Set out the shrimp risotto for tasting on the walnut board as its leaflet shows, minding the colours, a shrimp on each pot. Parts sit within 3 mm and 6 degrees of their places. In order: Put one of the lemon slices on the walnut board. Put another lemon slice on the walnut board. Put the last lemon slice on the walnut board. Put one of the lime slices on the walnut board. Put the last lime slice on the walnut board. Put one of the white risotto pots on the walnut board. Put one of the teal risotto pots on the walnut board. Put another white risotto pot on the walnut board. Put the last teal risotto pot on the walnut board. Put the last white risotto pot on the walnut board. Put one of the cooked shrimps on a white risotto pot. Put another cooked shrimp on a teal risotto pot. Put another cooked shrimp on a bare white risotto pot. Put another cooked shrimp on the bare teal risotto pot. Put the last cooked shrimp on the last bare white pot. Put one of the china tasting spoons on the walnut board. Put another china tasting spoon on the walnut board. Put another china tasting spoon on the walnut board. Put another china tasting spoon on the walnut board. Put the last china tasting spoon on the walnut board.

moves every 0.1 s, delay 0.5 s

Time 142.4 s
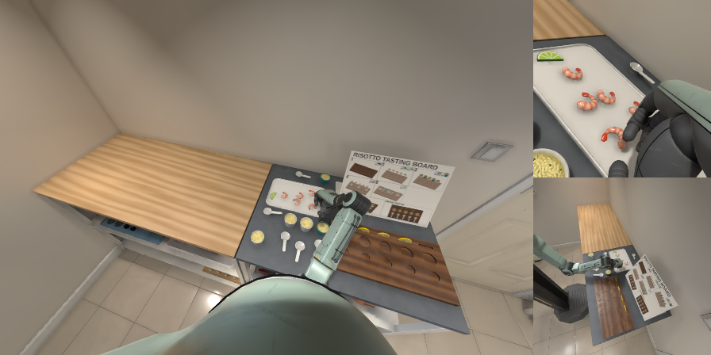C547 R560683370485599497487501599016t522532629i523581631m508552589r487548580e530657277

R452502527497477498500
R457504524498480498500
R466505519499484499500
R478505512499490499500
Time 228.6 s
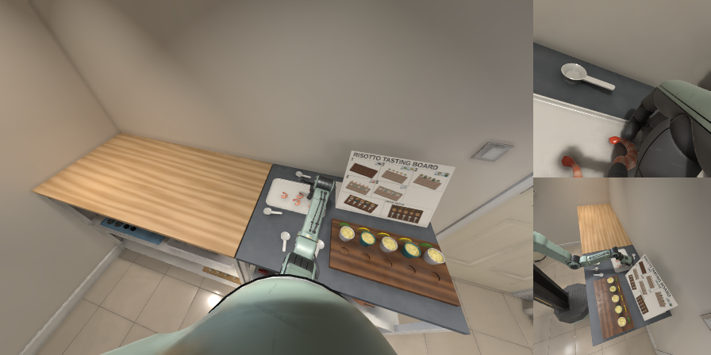C547 R563691401485599509554501584019t522529628i523582630m508553585r487548575e525652291

R523499453499506500500m500501497r500501497
R524500454499505501500
R526500455499505501500
R528500455499506500500t500505499r500502499
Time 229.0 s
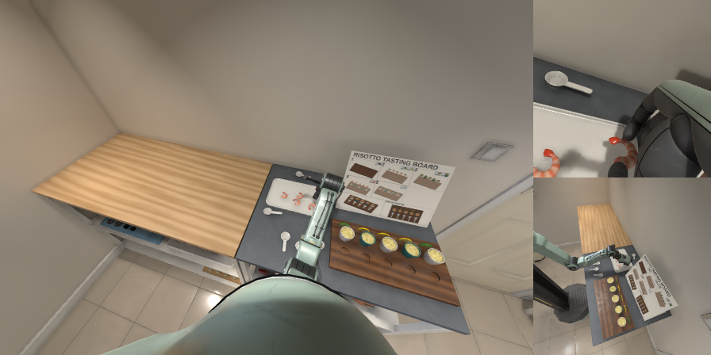C547 R569679390486598510559500581018t522530628i523582631m508553580r487549571e526655286

R530500457499506500500
R532499459499506500500
R536499463499506500500
R539499466499507500500
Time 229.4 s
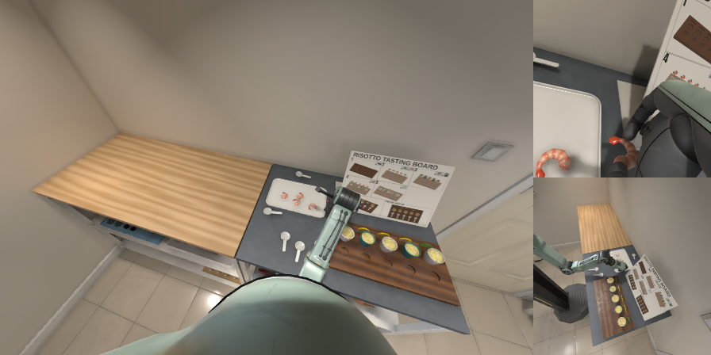C547 R579678370486598511565500576018t522530628i523582631m508554577r487550568e526659274

R542499469499507500500
R543499472500506500500
R544499474500506499500
R545499475499506499500
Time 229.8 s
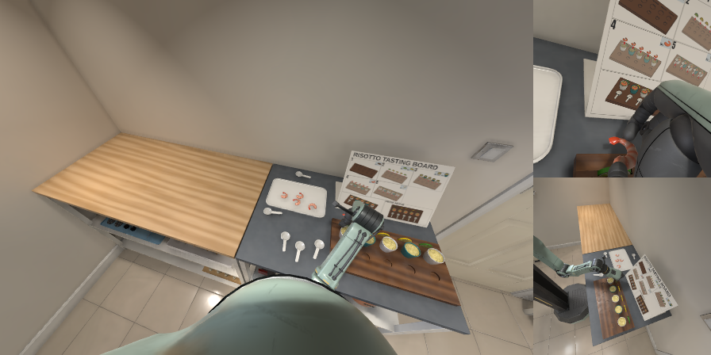C547 R592677351487598513572500569019t522530629i523582631m508554576r487552567e527662266

R546499477499506499500
R546498478500507499500
R546498478500507499500
R547499478499506499500
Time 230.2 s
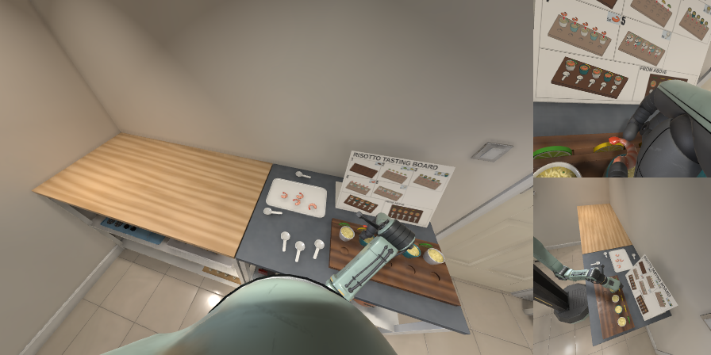C547 R611677337488598514578501562019t522530629i523582631m508554576r487552567e534660263

R547499480499506499500
R547499481500506499500
R547498484500506499500
R545499487500506499500
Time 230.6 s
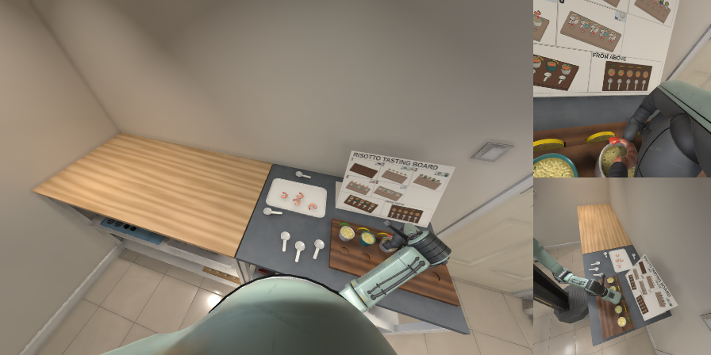C547 R631676326490598515584501554019t522530629i523582631m508554576r487552567e544656263

R536503492500505499500
R524506497
R511504499
hold
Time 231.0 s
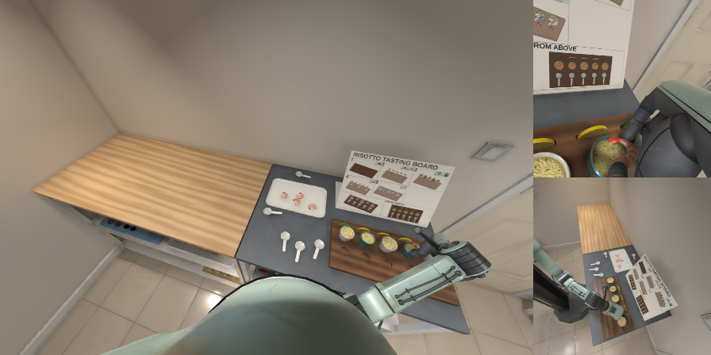C547 R652676317491598515588501547019t522530629i523582631m508554576r487552567e557650262

R499500501500501499500
hold
hold
R500504501500500499500
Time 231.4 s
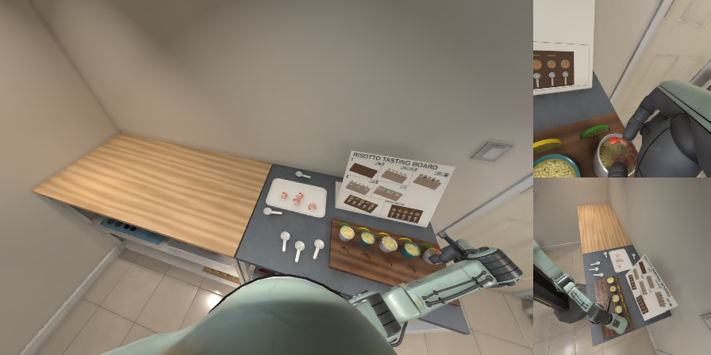C547 R668677313491598515591502541019t522530629i523582631m508554576r487552567e568642262

R501508501500499499500
R500508500
R500505500
hold
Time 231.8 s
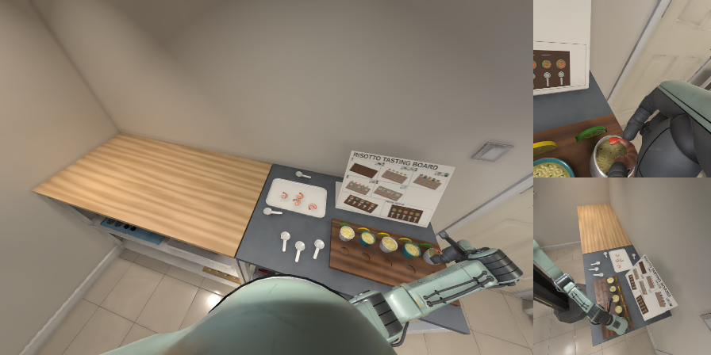C547 R669677313492598516592501540019t522530629i523582631m508554576r487552567e568642262

hold
R500501500t500504499i501494498
Rt500501499i500498499
Rt500499500i500501500
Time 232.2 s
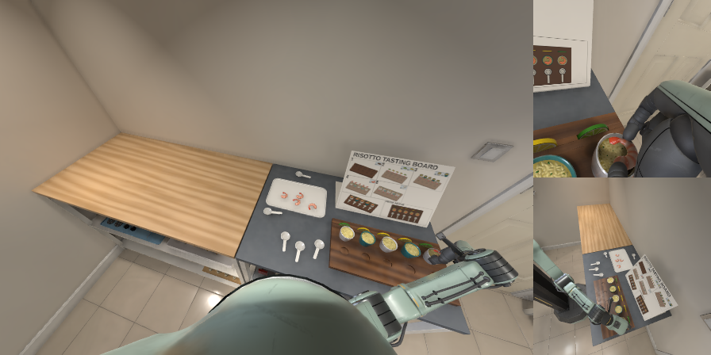C547 R670680313493599515591500541019t522530629i523582631m508554576r487552567e568642262

hold
Rt500498500i500501500
Ri500501500
Rt500497500i500503500
hold
Ri499503500
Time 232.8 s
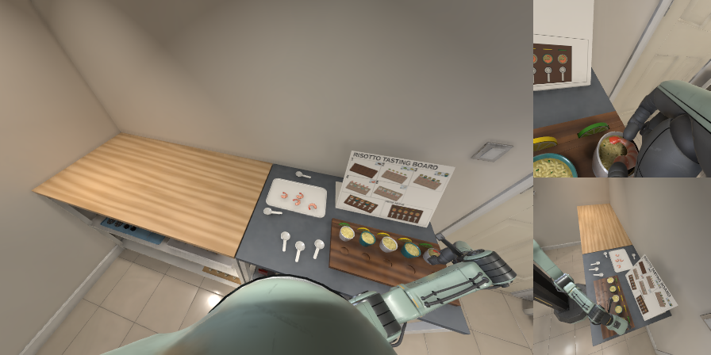C547 R670681313493599516591500541019t522529629i523582631m508554576r487552567e568642262

hold
Ri499501501
Rt500499501
Rt500501500m500499513r500496512
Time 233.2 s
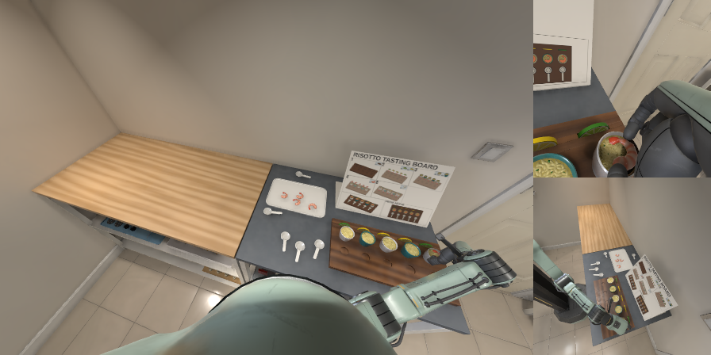C547 R670681313493599516591500541022t522527628i523584630m508554576r487552567e567642262

R499499501500499500500t500501500i500500499m500499509r500497509
R492493505500495500500t500500499i500501500m500500507
R483487511500491500500t500498500i500502500m500500504r500500504
R471490518500484500500t500497500i500503500
R461497524500478501500
R457500527500475501500
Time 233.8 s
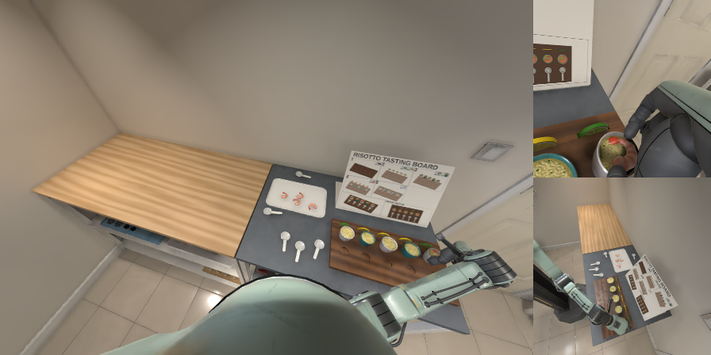C547 R670681313493599515591500541023t522526629i522585631m508552583r487549573e568642262

R458500528500474501500
R458501527500475501500
R457500527501475501500
R456500527501475501500
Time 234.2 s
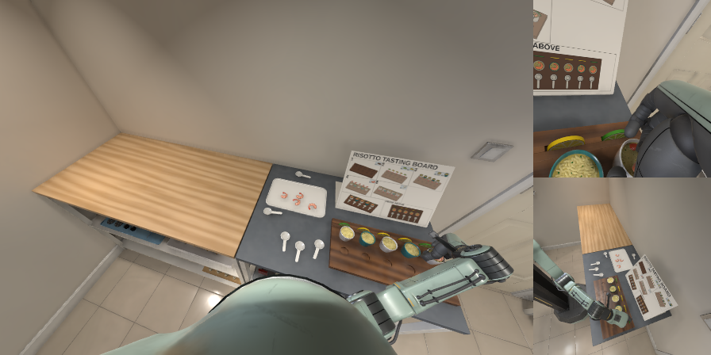C547 R660677319491599514582500558026t522525628i522588630m508552589r487549579e565644263

R457500527500475501500
R457500528500474501500
R457500528500474502500
R457500528500475502500
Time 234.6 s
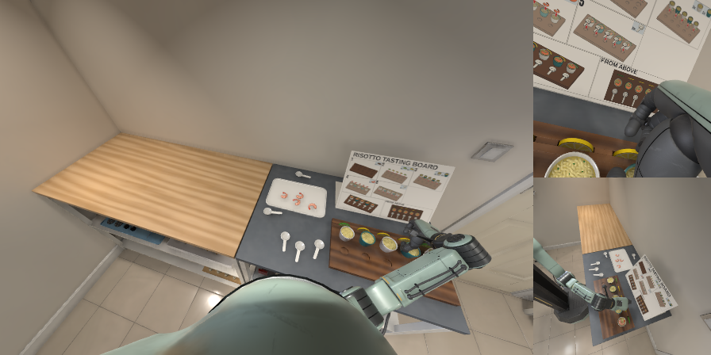C547 R640677331486599509554500584027t522524628i522588630m508552589r487549579e561647266

R457500528500475501500
R456500527500475501500
R456500527500475501500
R456501527500475501500
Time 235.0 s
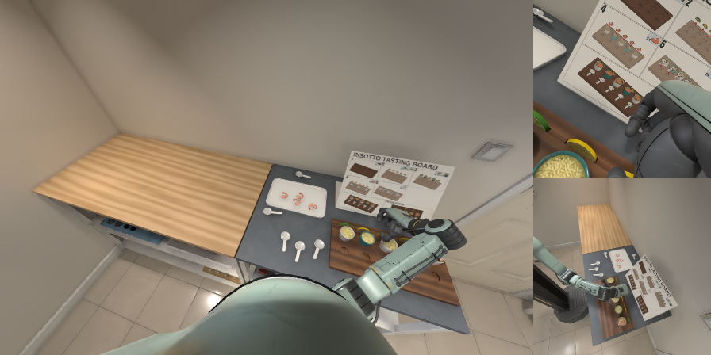C547 R621677343484599503518500598027t522524628i522588630m508552589r487549579e558647270

R456500528500475501500
R457500528500475500500
R456500528500476500500
R456500527500476501500
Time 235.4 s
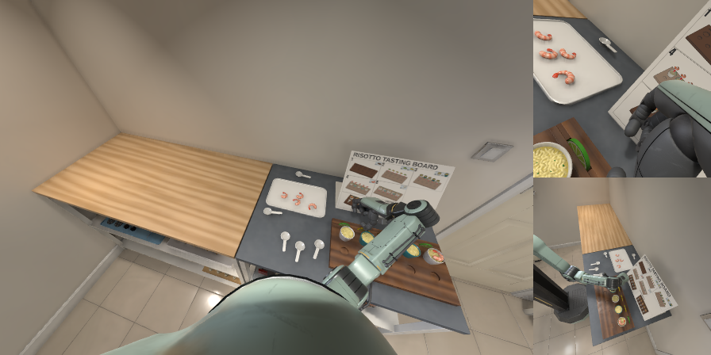C547 R602677354484599496480501598027t522524628i522588630m508552589r487549579e556645278

R457502526500476501500
R460509525500477501500
R465517522500480500500
R479523513501489500500
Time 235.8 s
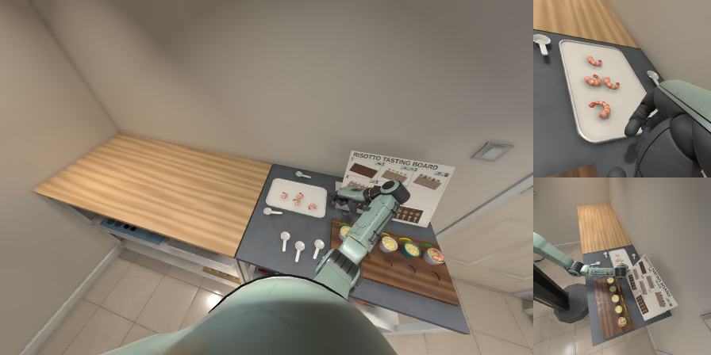C547 R583678366487599490444501583027t522524628i522588630m508552589r487549579e553641289

R493524504501497500500
R500515499
hold
R501500500
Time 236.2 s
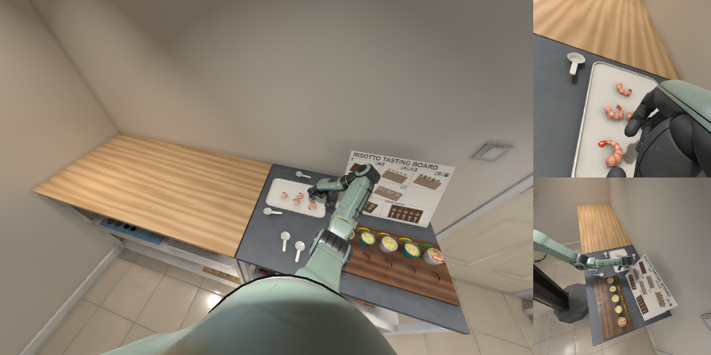C547 R564681378491598485418501557027t522524628i522588630m508552589r487549579e548635302

hold
hold
R500501500500499500500
R499503500
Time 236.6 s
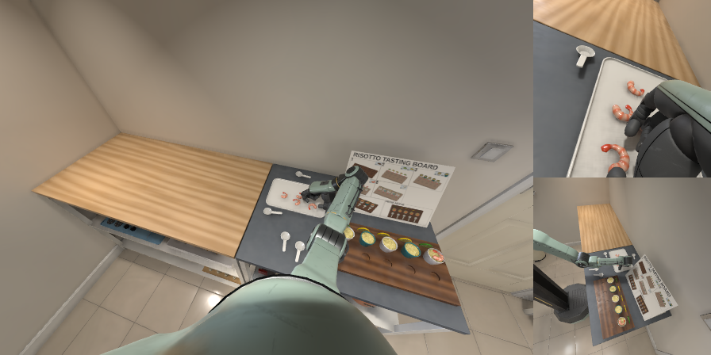C547 R560689380492598484414501552027t522524628i522588630m508552589r487549579e546633306

R499508500500499500500
R499512500
R500511500
R500508500
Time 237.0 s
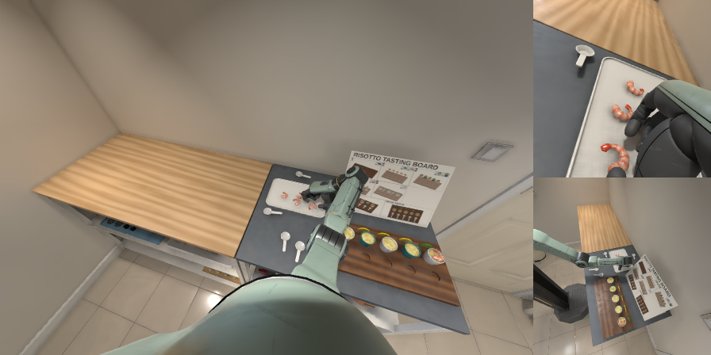C547 R561689380492599485415501552027t522524628i522588630m508552589r487549579e546633305

hold
hold
hold
hold
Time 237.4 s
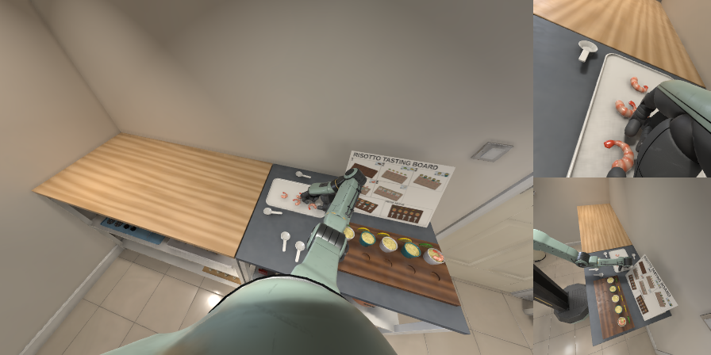C547 R560693380492598484414501551027t522524628i522588630m508552589r487549579e547633306

Rt500502500i500498500
Rt500505500i500495500
hold
Rt500504500i501495500
Rt500503500i501495500
Ri501495500
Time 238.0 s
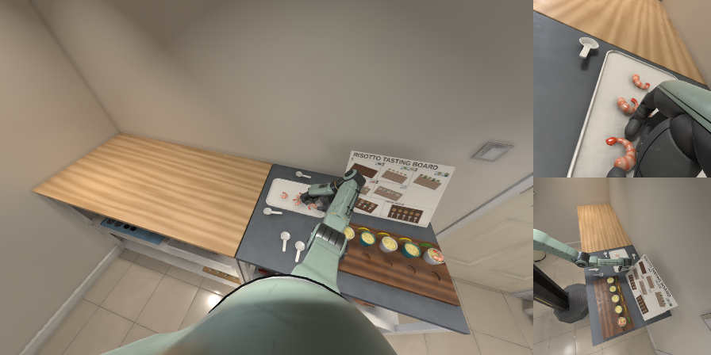C547 R560694380492598485414501551027t522524628i522588630m508552589r487549579e547633306

Rt500499499i500499499
Rt500501499i500497498m500500498r500500498
R500499500t500503499i500497498m500500496r500500496
R500492500t501506499i501495499
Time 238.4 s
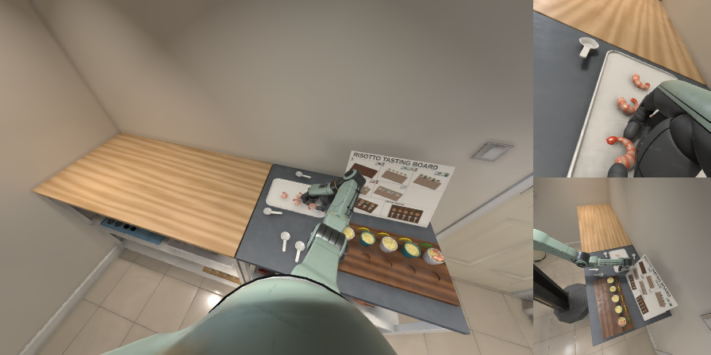C547 R560694380492598485414501551020t522529629i523583630m508552589r487549579e546633306

R501484499500501500500i501494498m500500496r500500497
R507474495500505500500t500506498i501493498m500500496r500500497
R514468490500510501500t500505498i501494498m500500496r500500497
R525475483500518501500t500504499m500500496r500500497
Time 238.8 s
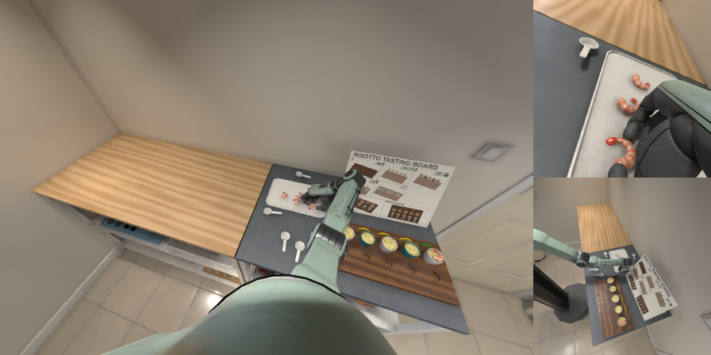C547 R560694380492598485414501551019t522528628i523581630m508552588r487549578e546633306

R534486477500525500500t500504499m500500496r500501497
R537493474500528500500t500505499i501493498r500501497
R537497474499528501500m500500497r500501497
R537499474499528501500m500501497
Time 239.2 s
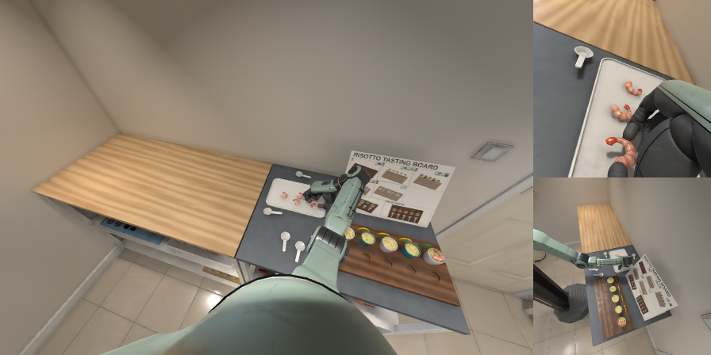C547 R563685378491599485417501555018t523530629i523581630m508552583r487549574e547634304

R537498474500528500500r500501498
R536498474500528499500
R536498474499528499500
R536498475500528500500
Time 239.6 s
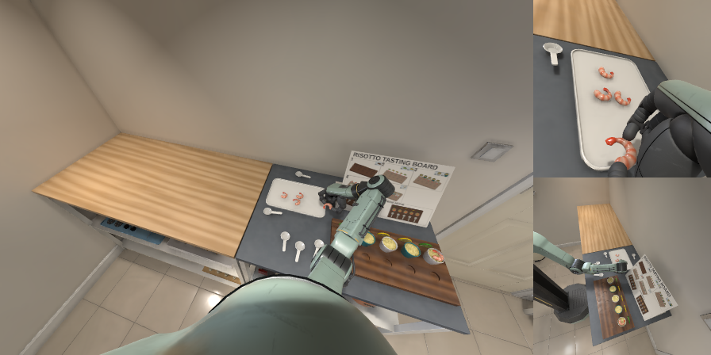C547 R577679369486599490443500582018t522530629i523581631m508553578r487550570e549642293

R536499475500527500500
R536499474499527499500
R536498474499528499500
R535498475500528499500
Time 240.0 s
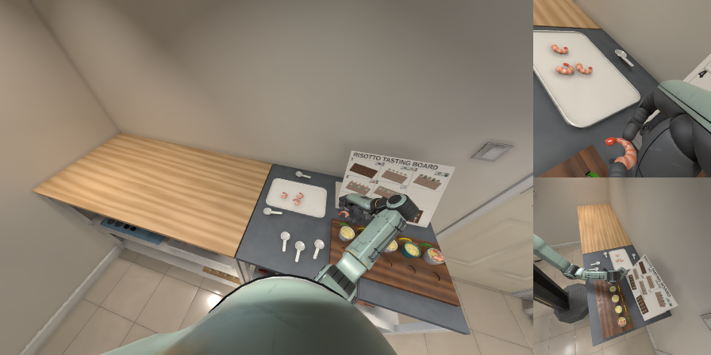C547 R593678357483598497484500599018t522530629i523581631m508554576r487551568e549648280

R535499475499528499500
R536498475499528499500
R536498475500528499500
R536498475499527499500
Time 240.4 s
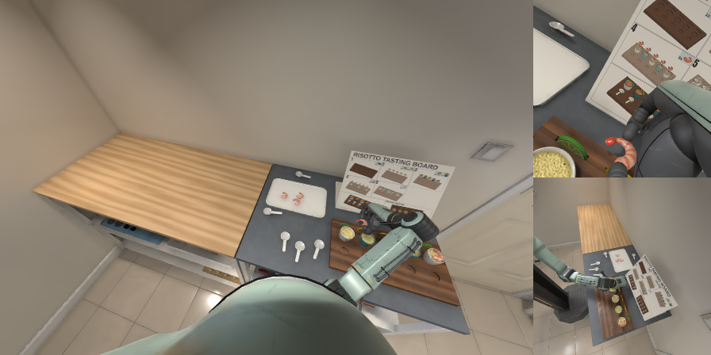C547 R609677346482598504526501596018t522530629i523581631m508554576r487551568e548652271

R535499475499527500500
R535499475499528499500
R534499476499527499500
R528502480499523499500
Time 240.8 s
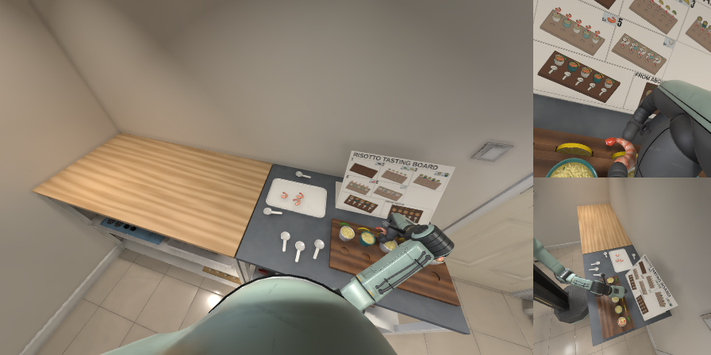C547 R623676336485598510561501579018t522530629i523581631m508554576r487551568e548654266

R521505486499517499500
R511505493499509499500
hold
hold
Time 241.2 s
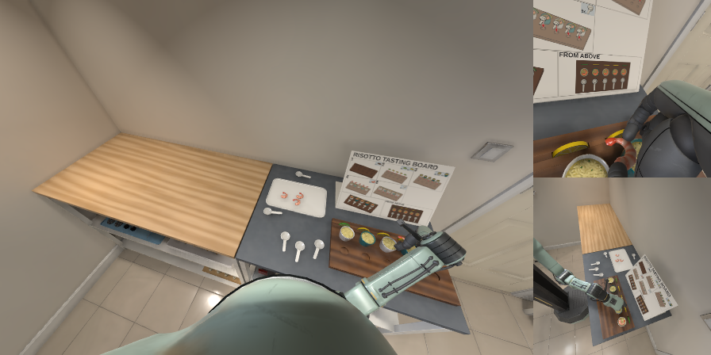C547 R641676324491598516590501543018t522530629i523581631m508554576r487551568e549654264

hold
R500504500
R501508500
R500508500
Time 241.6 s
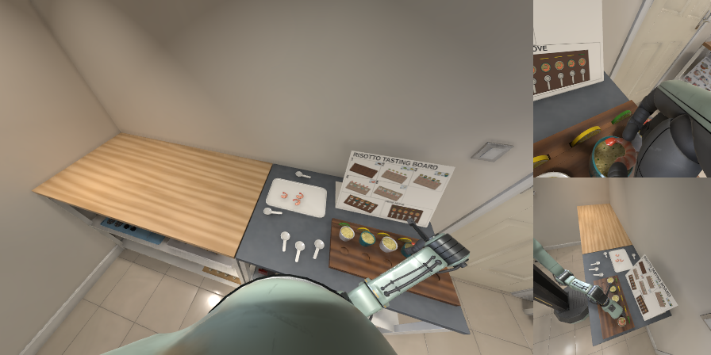C547 R649677319495598517597501522018t522530629i523581631m508554576r487551568e551653264

R500506500
hold
hold
hold
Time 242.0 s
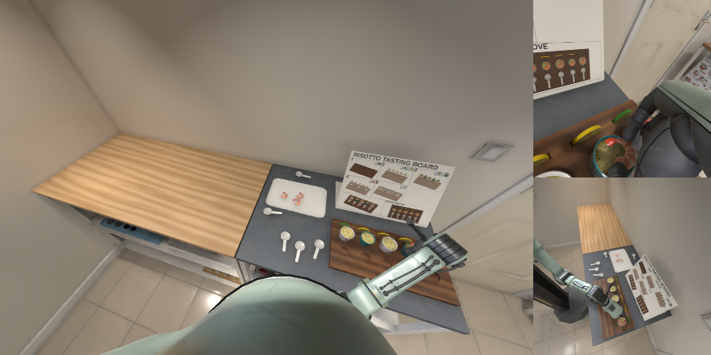C547 R649678319495598517597501523018t522530629i523581631m508554576r487551568e551653264

hold
Rt501504498i501495498r500501500
Rt500501499i500498499
Rt500499500i500501500r500499500
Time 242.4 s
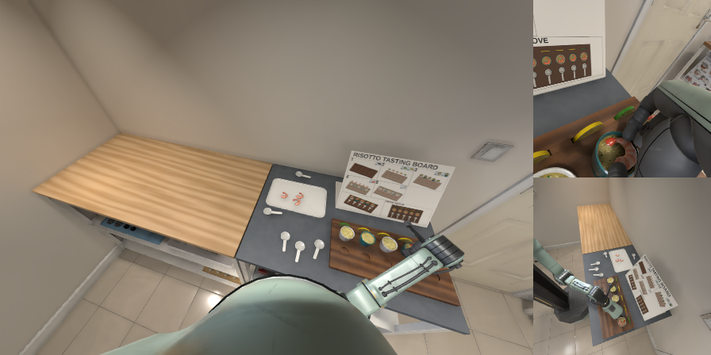C547 R649680319495598517597501523018t522530629i523581631m508554576r487551568e550654264

Rr500499500
Rt500498500i500501500
Ri500501500
Rt500497500i500503500
Rt500499500m500499506r500499505
Rm500499507r500499506
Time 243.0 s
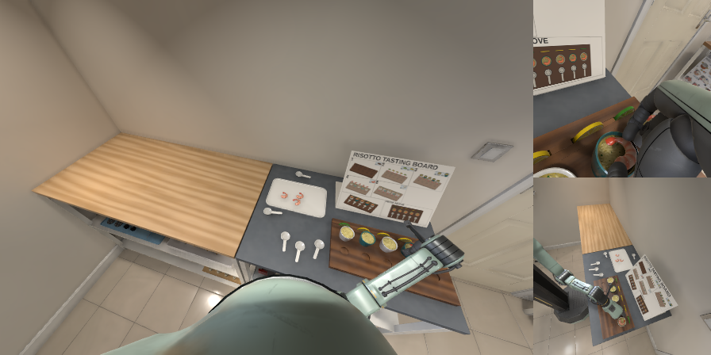C547 R649680319495598517597501523019t523530629i523582631m508554576r487551568e550654264

Rm500501508r500499507
Rm500500507r500499507
Rm500500506
Rm500499504r500500504
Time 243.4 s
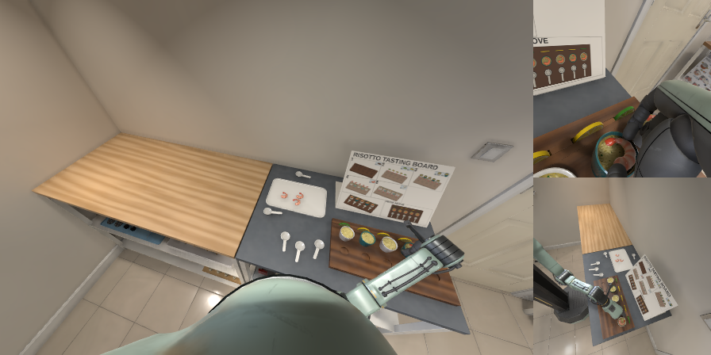C547 R649680319495598517597501523022t523527629i523583631m508554576r487550568e550654264

R499498500t499499499i499501499m500500502r500500502
R498487501t499497499i499504499
R494478505m500500501
R481482515t500498500
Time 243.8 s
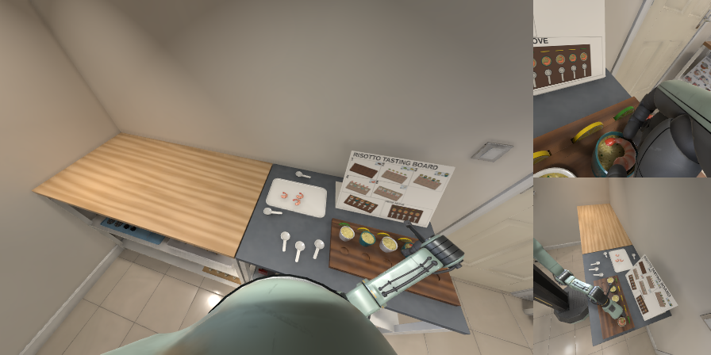C547 R649680319495598517597501523023t523527629i523585631m508553584r487549575e550654264

R467492525
R460500530
R459505531
R460506531
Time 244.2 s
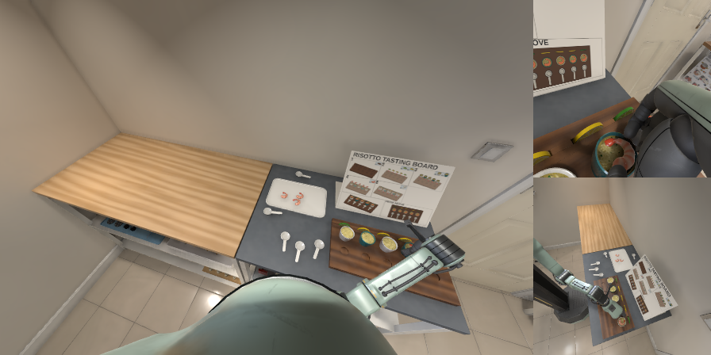C547 R649678319495598517597501523024t522526628i522586630m508553589r487549580e550653264

R460506530
R460506530
R460507530
R460506530
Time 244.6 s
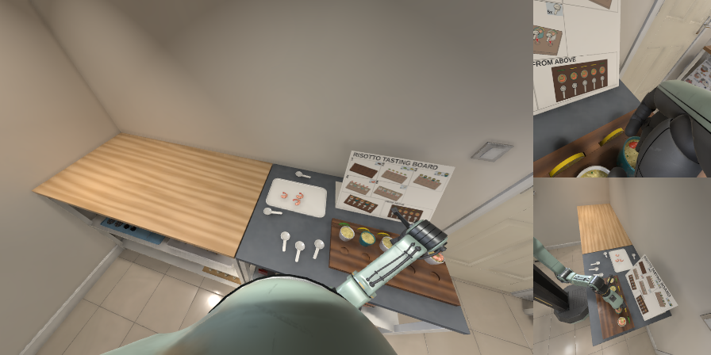C547 R636673328496598517597500523028t522524628i522589630m508552590r487548580e544655267

R460506530
R460506531
R460506531500501500500
R460506530
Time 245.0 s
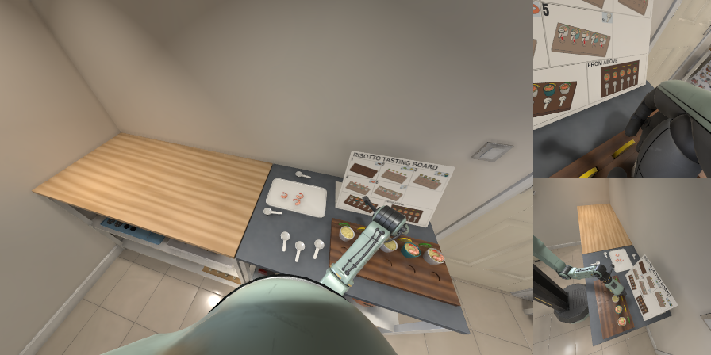C547 R618676342496599517597500522028t522524628i522589630m508552590r487548580e535658270

R460506530
R461506530
R461506530
R460506530
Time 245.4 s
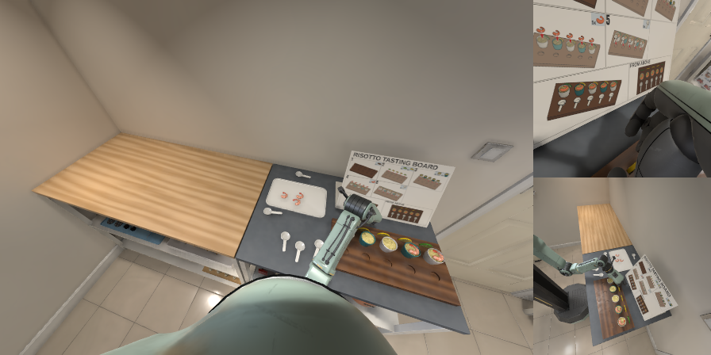C547 R601679356496599517597500522028t522524628i522589630m508552590r487548580e527660273

R460506530
R460506530
R460506530
R461506530500500501500
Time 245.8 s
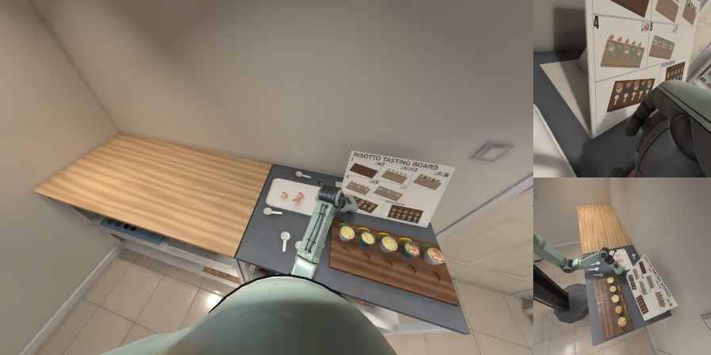C547 R583682369497599516598500521028t522524628i522589630m508552590r487548580e521659277

R463506528
R470507522
R479507516
R489505508
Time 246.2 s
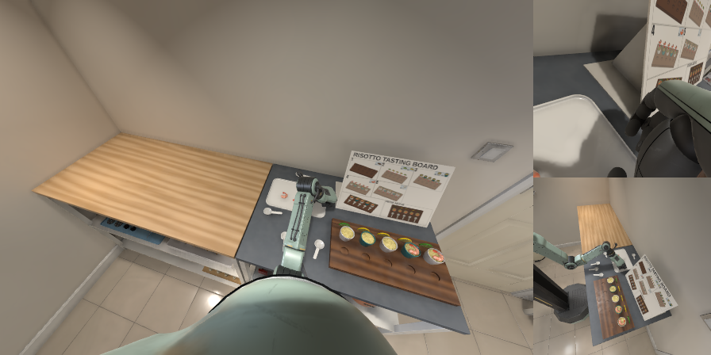C547 R565684382497599517598500521028t522524628i522589630m508552590r487548580e516657284

hold
hold
hold
hold
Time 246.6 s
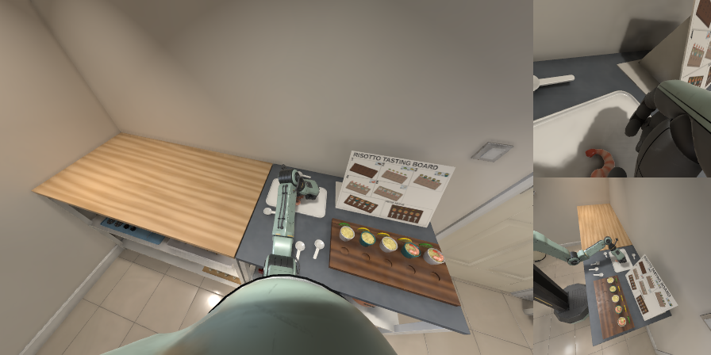C547 R549687394496599516598500521028t522524628i522589630m508552590r487548580e511654292

R501501500
R501504500
R500509500
R500512500
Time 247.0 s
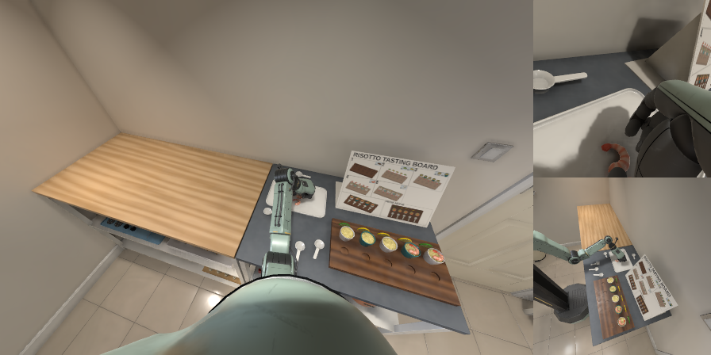C547 R546689397496599516598501521028t522524628i522589630m508552590r487548580e510653293

R500510500
R500507500
R500504500
hold
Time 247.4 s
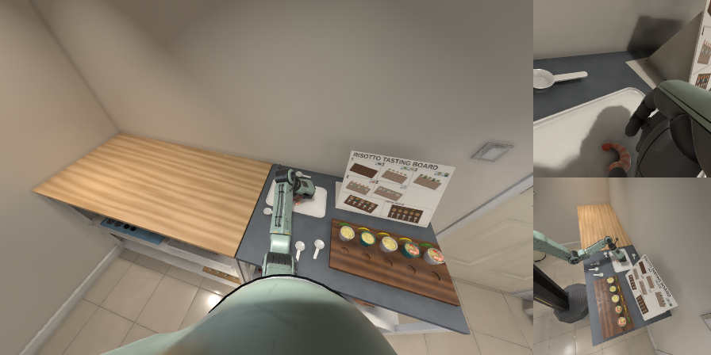C547 R546690397496599516598501521028t522524628i522589630m508552590r487548580e510653293

hold
hold
hold
Rt500503500i500497500
